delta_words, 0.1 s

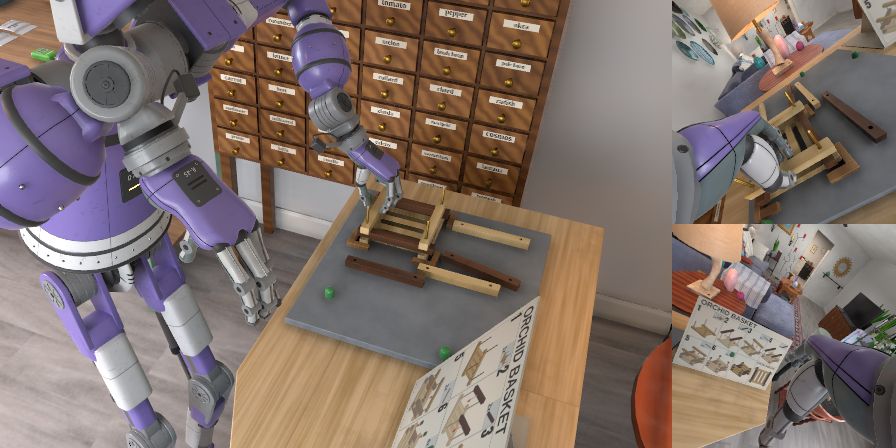R -101 493 523, 0 100 0, 81 0 -59, 96, tips 15 -12 123, 21 106 124, 4 106 125, -13 107 122. L 108 855 1132, 4 100 -2, -94 4 33, 21, tips 15 -28 125, 24 -63 126, 7 -64 126, -10 -43 56. Base. Camera 927, 2 63 78, 100 -3 0

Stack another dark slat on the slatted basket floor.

R right 0 L right 12 up 19 near 8 ccw 4 open 10t500503500i500493500m500494500r500501505 B500500500
